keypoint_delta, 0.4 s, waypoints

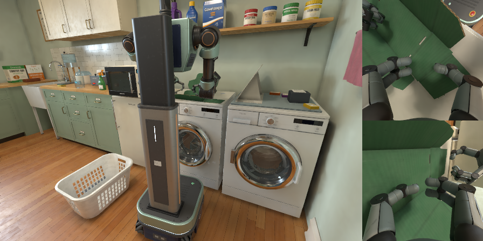R 111 296 1467, -66 63 41, -54 -78 33, 10, tips 0 -15 128, 12 12 130, -12 12 129. L -23 290 1532, 43 89 -17, -90 41 -15, 40, tips 0 29 130, 12 -28 131, -12 -28 131. Base. Camera 1195, -1 35 94, 100 3 0

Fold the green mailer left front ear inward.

R500500500503503498498496501t500500501i500502501m500503501 L458525449507496491498504526t500499499i500500500m500500500 B500500500
